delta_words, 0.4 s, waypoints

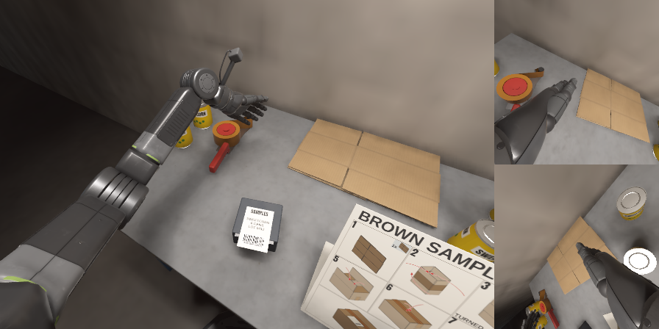R 526 316 317, -77 20 61, 49 79 37, 28, tips 56 104 74, 26 141 101, 4 153 102, -18 145 97, -40 123 85. L 56 409 512, 76 55 -34, -10 -42 -90, 30, tips 55 -104 74, 27 -144 97, 4 -153 102, -17 -145 97, -40 -123 85. Base. Head 5 47. Camera 624, 0 76 65, 100 0 0

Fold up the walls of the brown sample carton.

R right 51 down 90 away 69 tipnear 12 cw 4 tipleft 1 close 1t499500499i501503496m499500500r500500500l500499501 L right 120 down 5 away 8 tipnear 16 ccw 12 tipright 15 close 1t500500500r500500500l500500500 B500500500
